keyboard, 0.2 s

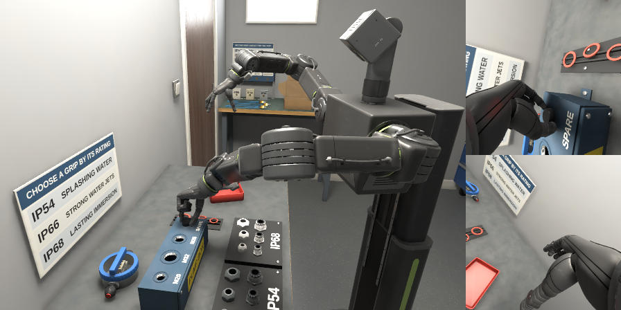R -41 275 1137, 0 100 0, -99 0 -10, 81, tips 13 -10 103, 18 89 104, 3 90 105, -11 90 102, -24 88 86. L -129 509 747, -24 90 -36, 80 -2 -59, 15, tips 13 -20 105, 14 -58 105, 5 -38 53, -9 -36 47, -18 -35 42. Base. Camera 590, 0 38 93, 100 -1 0

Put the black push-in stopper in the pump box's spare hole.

L> r4 s1 i6 l4 z4 thumb -1 1 0 index 0 -2 0 middle 0 1 1 ring 0 0 1 little 0 0 1
